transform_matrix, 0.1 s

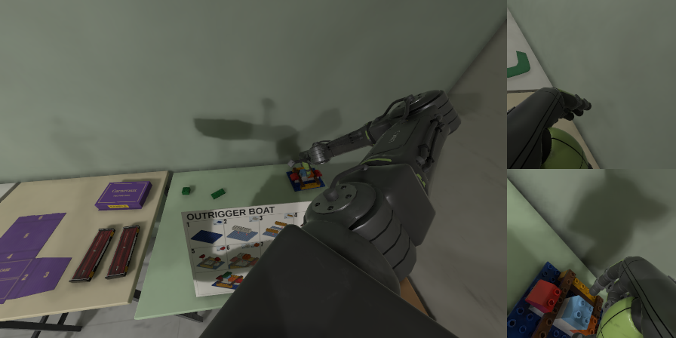R 264 -671 78, -14 -18 -97, 77 -63 1, 33, tips 15 13 124, 15 80 125, 6 43 69, -10 40 61, -21 39 55. L 575 163 557, 41 -84 -37, -89 -45 4, 96, tips 15 12 123, 21 -106 124, 4 -106 125, -13 -107 122, -28 -104 102. Base. Head -50 46. Camera 74 -63 689, 45 -53 -72, -76 -64 0
right matrix: 0.619 0.774 -0.137 0.264 0.753 -0.634 -0.176 -0.671 -0.223 0.006 -0.975 0.078; gripper: 0.033; thumb: 0.015 0.013 0.124; index: 0.015 0.080 0.125; middle: 0.006 0.043 0.069; ring: -0.010 0.040 0.061; little: -0.021 0.039 0.055
left matrix: 0.194 -0.893 0.405 0.575 -0.314 -0.448 -0.837 0.163 0.929 0.035 -0.368 0.557; gripper: 0.096; thumb: 0.015 0.012 0.123; index: 0.021 -0.106 0.124; middle: 0.004 -0.106 0.125; ring: -0.013 -0.107 0.122; little: -0.028 -0.104 0.102
base: 0.000 0.000 0.000
head: -0.870 0.801

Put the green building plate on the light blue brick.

right matrix: 0.619 0.774 -0.137 0.264 0.754 -0.634 -0.174 -0.671 -0.222 0.005 -0.975 0.094; gripper: 0.031; thumb: 0.015 0.015 0.124; index: 0.015 0.079 0.125; middle: 0.006 0.043 0.074; ring: -0.010 0.040 0.062; little: -0.021 0.039 0.056
left matrix: 0.195 -0.893 0.405 0.575 -0.314 -0.448 -0.837 0.162 0.929 0.036 -0.368 0.556
